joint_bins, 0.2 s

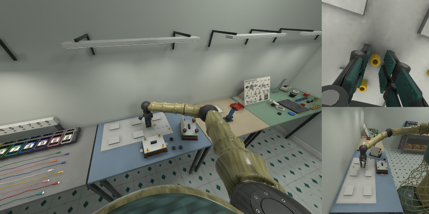R joints 71 33 91 81 75 79 -39, 833 -135 33, 1 0 -100, 100 -3 1, 26. Torso joints 721. Base. Camera 131 -28 830, 73 -25 -64, -32 -95 0

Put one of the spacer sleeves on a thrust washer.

128 128 128 128 128 128 128 4 128 128 128 128
